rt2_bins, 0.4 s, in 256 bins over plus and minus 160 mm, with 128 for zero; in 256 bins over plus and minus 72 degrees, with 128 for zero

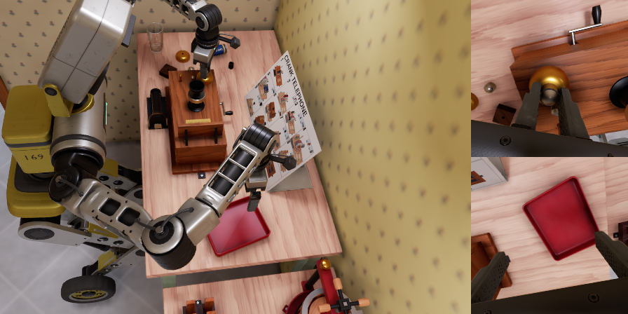R 460 -221 922, 0 0 -100, 0 -100 0, 110. L 404 229 890, 0 0 -100, -44 -90 0, 22. Base. Camera 253 -725 1844, 17 54 -83, 98 -16 10

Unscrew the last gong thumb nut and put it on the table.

0 128 128 128 128 128 128 0 128 128 128 128 128 213 252 128 128 128
